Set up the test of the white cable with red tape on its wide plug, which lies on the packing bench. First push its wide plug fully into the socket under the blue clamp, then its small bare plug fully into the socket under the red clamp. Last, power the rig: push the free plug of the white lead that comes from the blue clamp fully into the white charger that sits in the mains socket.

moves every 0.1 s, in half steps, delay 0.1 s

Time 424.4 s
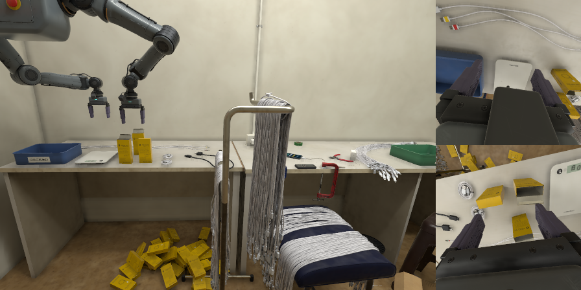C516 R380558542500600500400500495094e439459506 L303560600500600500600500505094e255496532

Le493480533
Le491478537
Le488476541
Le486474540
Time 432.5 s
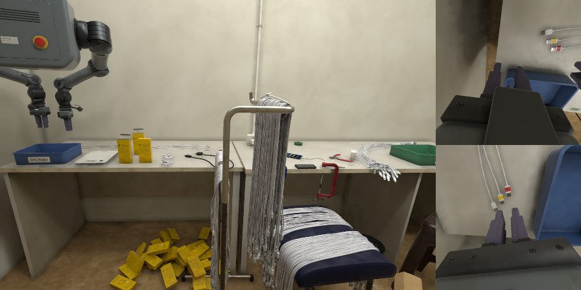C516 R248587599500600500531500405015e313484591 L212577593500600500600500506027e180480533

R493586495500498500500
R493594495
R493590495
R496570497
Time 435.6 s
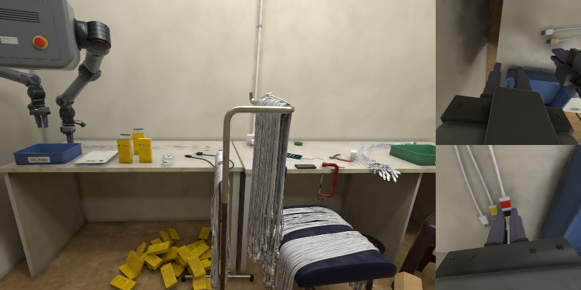C516 R248603598490599496534500406011e315485592 L212577593500600500600500506027e180480533

R512420514476498556500
R518420520476500559500
R521422522477500561500
R524422523478500560500e636504510
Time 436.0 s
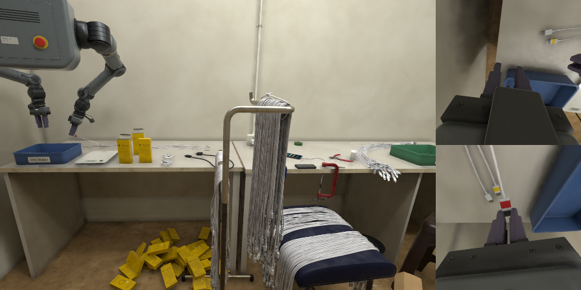C516 R251586602451585482534499406011e349481604 L212577593500600500600500506027e180480533

R528422526478498560500e614510496
R530422529477498561500e597520485
R531422531476498559500
R535424531477498558500
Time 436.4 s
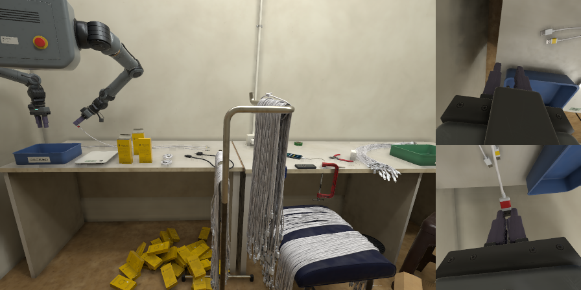C516 R258566609418547469535499406011e370484602 L212577593500600500600500506027e180480533

R534426529479500557500
R533432527481500552500
R529446523485498543500
R523462517488498532500
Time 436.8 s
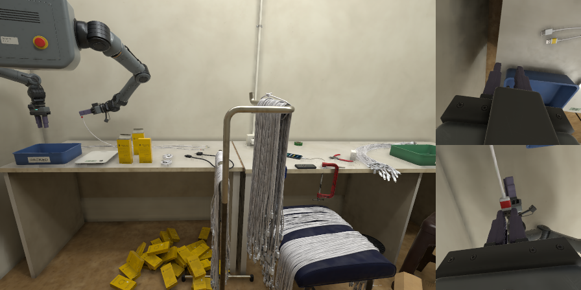C516 R264552614407513465536500407011e378492596 L212577593500600500600500506027e180480533

R514478508492500518500
R507494501496500509500
R503500501
hold
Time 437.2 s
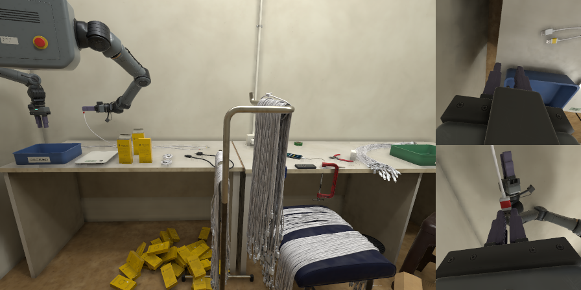C516 R266547616407500464536500407011e378496593 L212577593500600500600500506027e180480533

hold
hold
hold
B499498498
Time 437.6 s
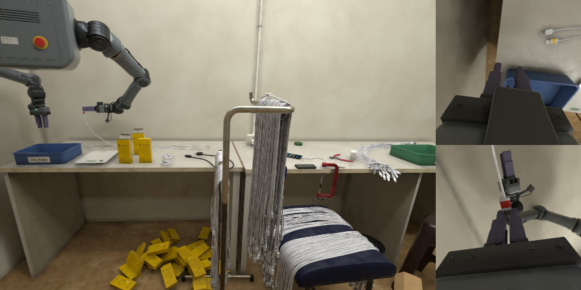C516 R266547616407500464536500407011e378496593 L212577593500600500600500506027e180480533

B497490490
B493477479
B489464467
B485453457
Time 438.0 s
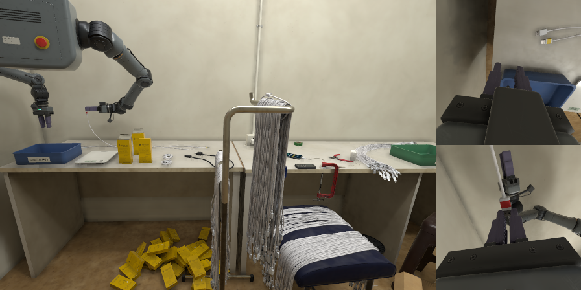C516 R282547619405500470530500405011e394496589 L227576598500600500600500500027e192480541

B483447451
B482444448
B482444449
B483448452
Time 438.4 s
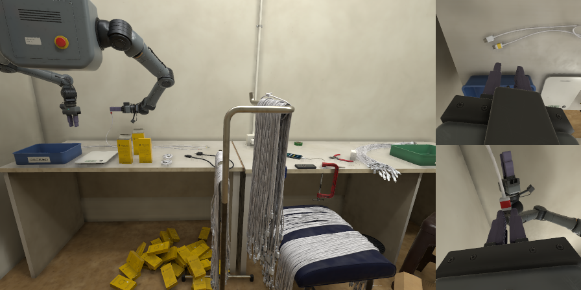C516 R329547621401500485515500401011e433496574 L270577609500600500599500484027e226480558

B485455458
B489465467
B493477479
B497491491
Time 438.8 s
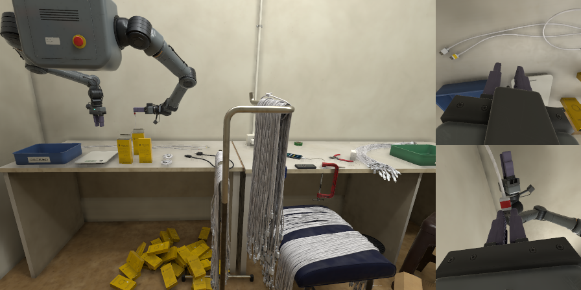C516 R358548618400500495505500400011e458496561 L299577612500600500597500475027e251480566

hold
hold
hold
hold
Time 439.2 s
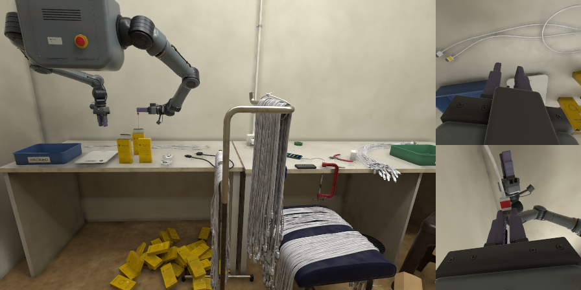C516 R358547617400500495505500400011e458496561 L299576612500600500597500474027e250480566

hold
hold
hold
hold
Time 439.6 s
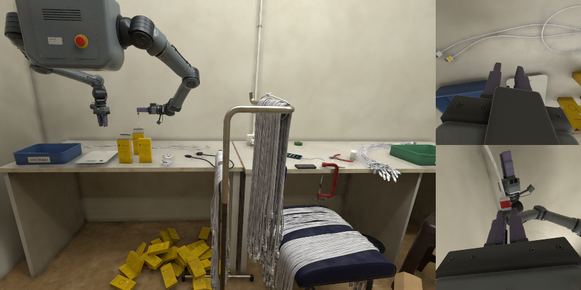C516 R359548617400500495505500400011e458496561 L300577612500600500596500474027e251480566

hold
hold
L514496504509506488500
L532494508519514476500
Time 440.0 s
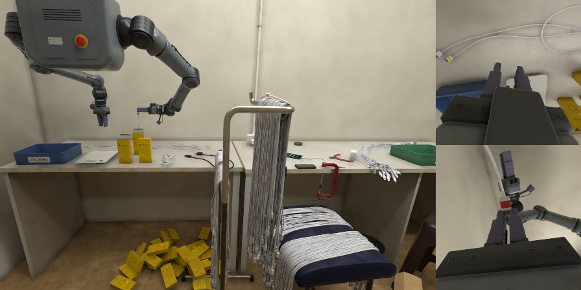C516 R359547617400500495505500400011e458496561 L300576613501600501596499473027e249480565

L542490509527522467500
L554486511534526458500
L560482513538528454500
L561480512539528451500
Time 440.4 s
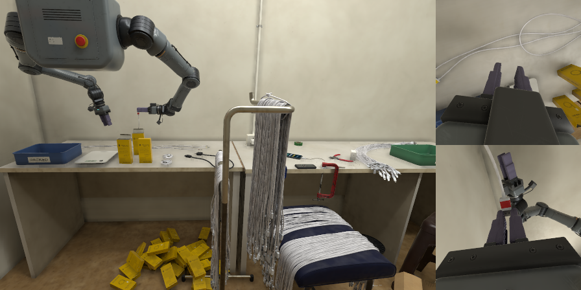C516 R359548617400500495505500400011e458496561 L312574615534591522585480452027e236483554

L563476511540530448500
L563474511543530449500e476526456
L562474509543530449500
L559472508543530449500
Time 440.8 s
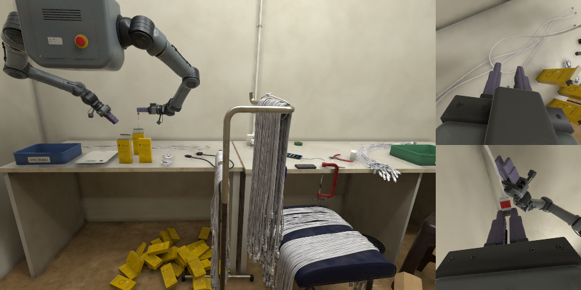C516 R359548617400500495505500400011e458496561 L326568617570563533562470427027e232490545

L558470507543530449500
L559472504540530448500
L558474502540530448500
L557476500541528450500
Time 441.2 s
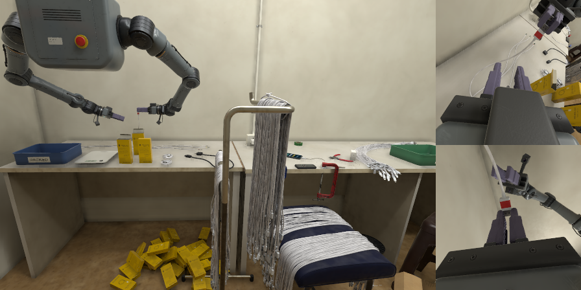C516 R359547617400500495505500400011e458496561 L337563618592527529535475410027e240501544

L554478498541528450500
L552482494537528452500
L548486496528522464500
L544492496518514479500
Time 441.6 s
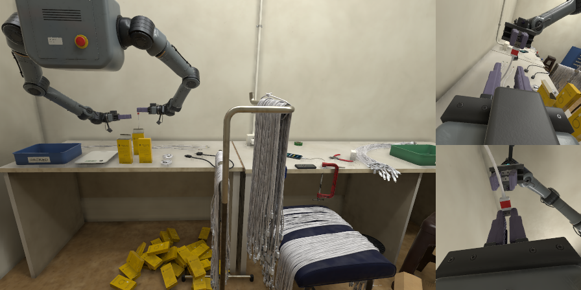C516 R359548617400500495505500400011e458496561 L349559617599487510509495401027e261512549

L531496499509506491500
L521500500503500496500
L512500500
hold
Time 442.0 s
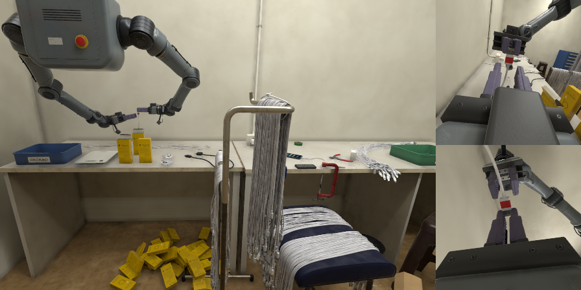C516 R359548617400500495505500400011e458496561 L355558617598479505505500400027e268514551

hold
hold
hold
L513498502
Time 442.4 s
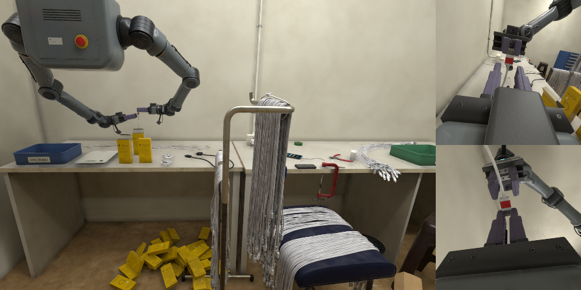C516 R359548617400500495505500400011e458496561 L355558617598479505506500400027e268514551

L524496503499500498500
L526496502
L521496500
L512498500
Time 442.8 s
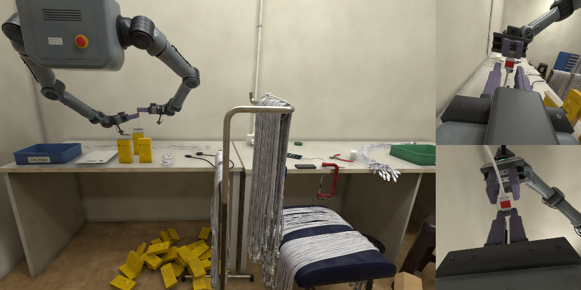C516 R359548617400500495505500400011e458496561 L361557618597478506506500400027e271514551

L505498502
L503500501
L502500499500500500472
hold
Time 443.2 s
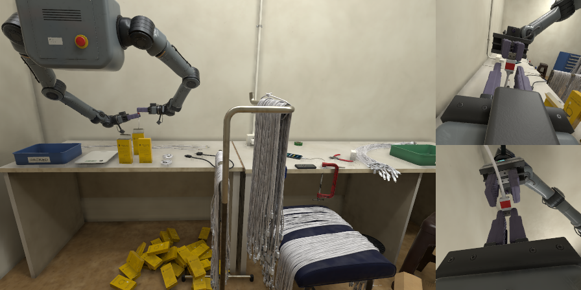C516 R359548617400500495505500400011e458496561 L361557618598478506506500400027e272514552

L500500500
hold
hold
hold
hold
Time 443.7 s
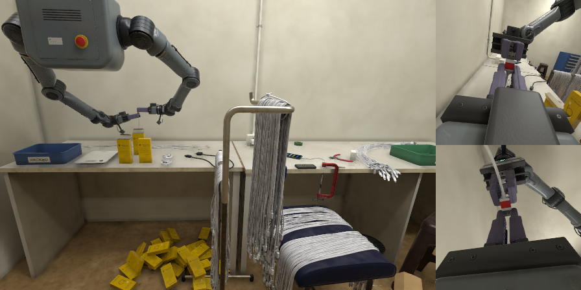C516 R359547618400500495505500400011e458496561 L361557618598479505505500400014e272514552

hold
hold
R500500500500500500510
R500500500500500500509
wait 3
R504500500
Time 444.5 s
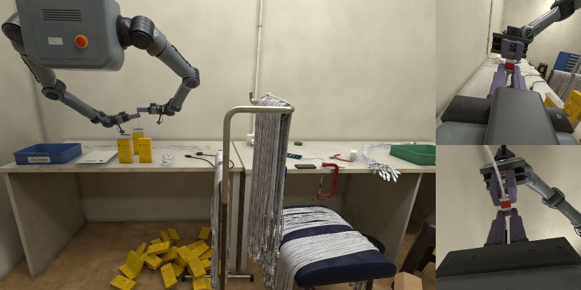C516 R359548617400500495505500400020e458496561 L361557618598479506506500400014e272514552

R532500500500500500496
R564502504500500496500
R592514506498502476500
R610530508498502455500 L500500500500502500500
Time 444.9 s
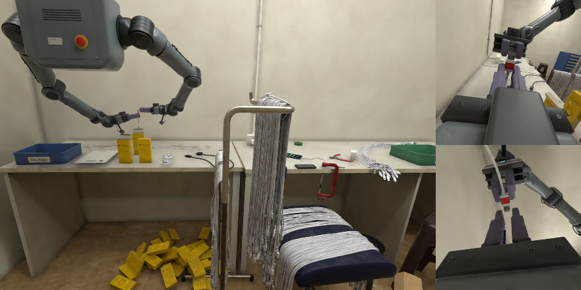C516 R368548618400503496504500400016e465491559 L361557618598479506506500400014e272514552

R614560508500504443500 L488500495500506500500
R609586504499504436500 L475498488500512500500
R611592494498504435500e515432515 L459500484500518500500
R620582491497504433500 L449500482500524500500
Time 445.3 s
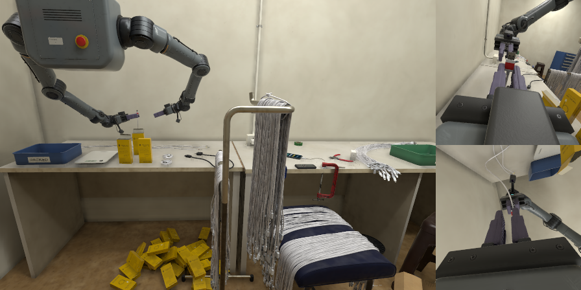C516 R396565618414551499500497400016e472474560 L356557615598479497497499400014e271513553

R630572488499504432500 L449500478500526500500
R634564483499504432500e515466494 L449498478502526499500
R636558477497504433500e513480491 L446500477500526500500
R637554479497504433500e509494491 L449500478500526500500
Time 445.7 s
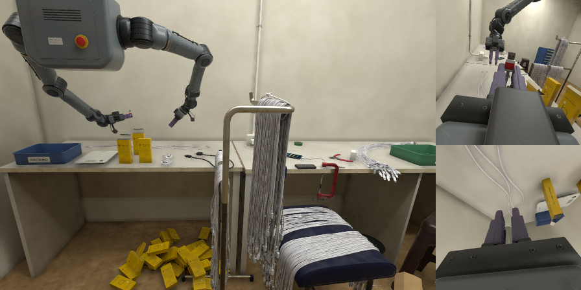C516 R426580614449586501494497400016e475466559 L344557611595479479478499402014e272509557

R638552481499504432500 L461500483500520500500
R634552478498504435500 L475498488502514499500
R614556483499502448500e488524507 L488498495
R593560487499502464500 L497500499500502500500
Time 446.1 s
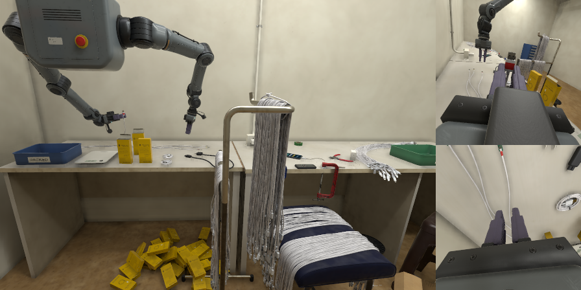C516 R454591610492600500491500400016e475468559 L338557608592479469468500405014e276508559

R552560490499502482500
R514552497
R498532501
hold
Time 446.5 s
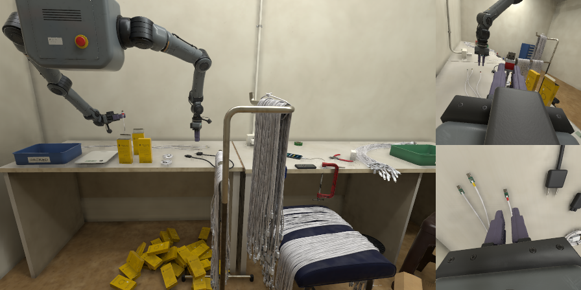C516 R461602609500600500490500400016e471475561 L338557608593479469468500405014e275508559

hold
R500500500
hold
hold
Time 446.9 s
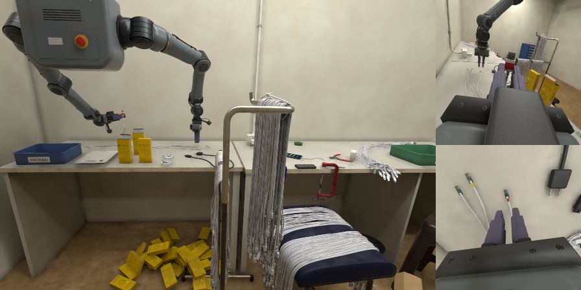C516 R461602609500600500490500400016e471475561 L338557608593479469468500405014e275508559

hold
R498502501
hold
hold
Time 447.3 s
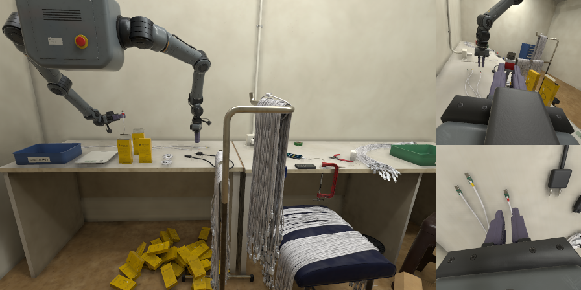C516 R461602609500600500490500400016e471475561 L338557608593479469468500405014e275508559

hold
R501524497500494500497
R500550496500490500500
R499560494499490498500
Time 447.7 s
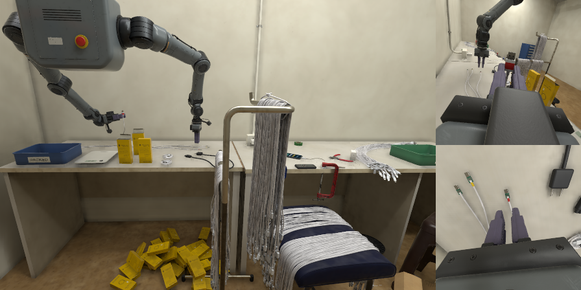C516 R461607609500600500494500400013e468479562 L338557608593479469468500405014e275508559

R499556498500494500500
R500536500500496500500
R503514501
R503504501502500499500
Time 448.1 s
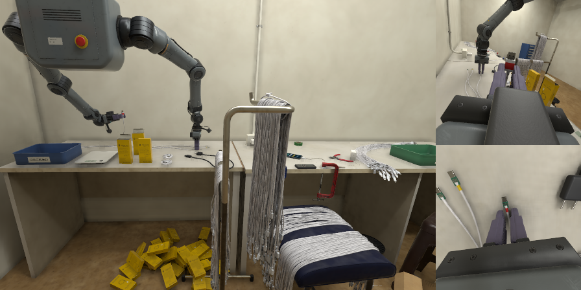C516 R461615608500600499498499400013e463486563 L338557608593479469468500405014e275508559

hold
hold
R502500499500500500487
hold
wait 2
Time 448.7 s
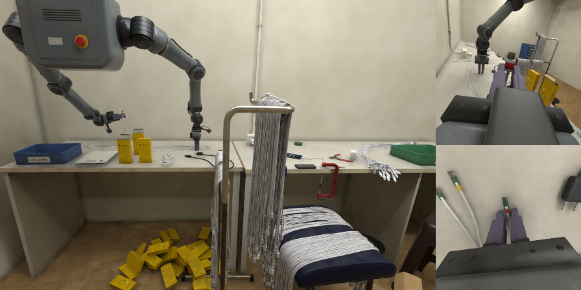C516 R461615608500600500498500400013e464485563 L338557608593479469468500405014e275508559

hold
hold
hold
hold
R500496500e496494505 L500494500e505498497
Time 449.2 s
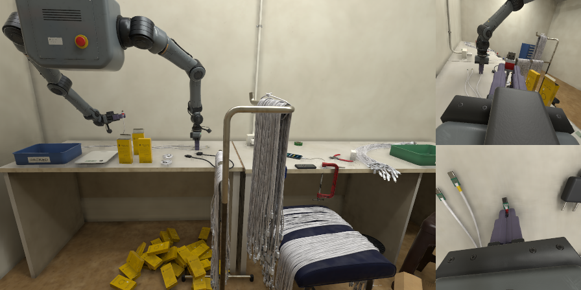C516 R461615608500600500498500400004e464485563 L338557608593479469468500405014e275508559

R500484500e496482505 L500482500e505486497
R499468503e496468502 L500468500e503468501
R500456500e503456501 L500456500e494456501
R500446500e506448499 L500446500e479450500
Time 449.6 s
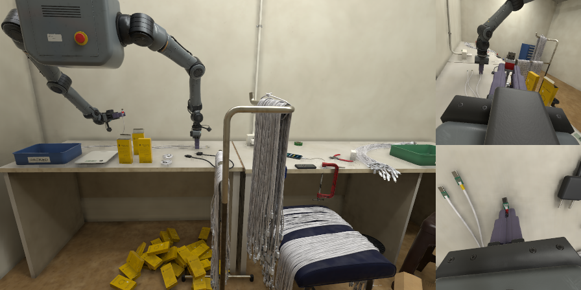C516 R461609608500600500498500400004e463479563 L338550608593479469468500405014e275502559

R500448500e506450499 L500448500e482452501
R498456501e500458500 L500456500e496458500
R500460500e498460501 L500458500e500460500
R500462500e498460501 L500460500e504460500
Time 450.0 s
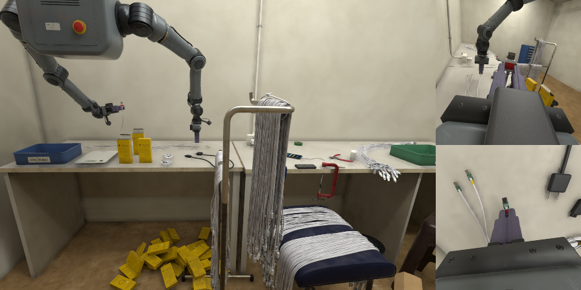C516 R461598608500600500498500400004e464468563 L338540608593479469468500405014e273492559

R498470501e492468502 L500472500e523466501
R500486500e492484502 L502488499e525482500
hold
L499500498
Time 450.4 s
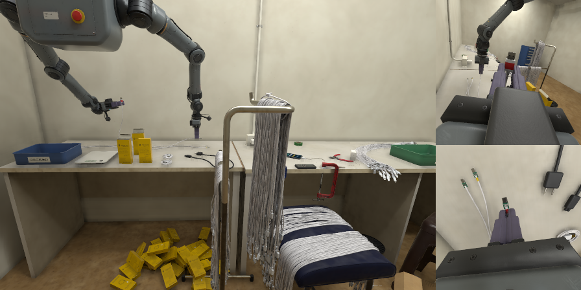C516 R461595608500600500497500400004e463464563 L338536608593479469468500405014e276487559

hold
hold
hold
R502478499501496497500 L498508505490488510500
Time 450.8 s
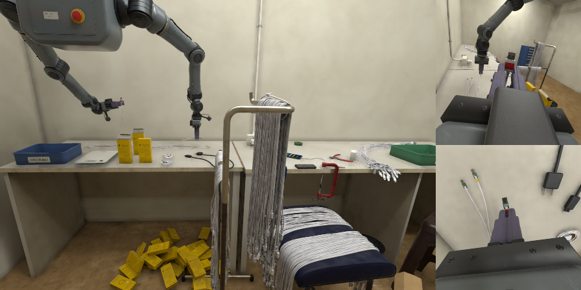C516 R461594608500600500498500400004e463464563 L338536608593479469468500405014e276487559

R504458500500492496500e530472488 L494516510478472521500
R518446504500488496500 L486522512469460531500
R537442505501486493500 L486528512464454538500
R554438511502484492500 L484530516460448543500
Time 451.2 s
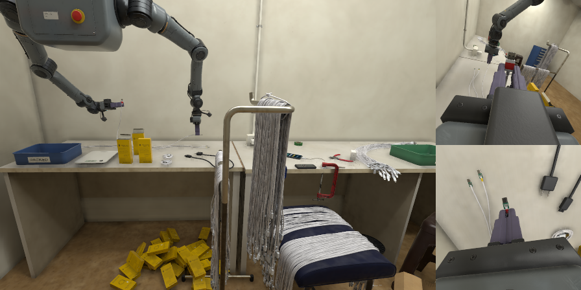C516 R464585609503600501505501400004e470456561 L337540610599492493491479403014e251484550

R562438514502484492500 L480534518456444545500
R566442512502484492500e531466478 L476536515454442546500
R569442512501482490500e529470477 L475538512454442546500
R570442511501482490500e524466482 L472536511454444546500
